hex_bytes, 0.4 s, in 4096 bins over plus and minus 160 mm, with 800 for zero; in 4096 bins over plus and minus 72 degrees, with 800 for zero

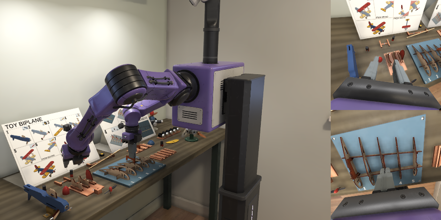R -157 547 1388, 0 100 0, 57 0 82, 2. L -365 471 1115, -36 71 61, 86 0 51, 40. Base. Camera 628, 0 22 97, 100 -1 0

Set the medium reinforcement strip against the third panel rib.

8037F381B80C7B67FEFFF80080080080080080091F800800800
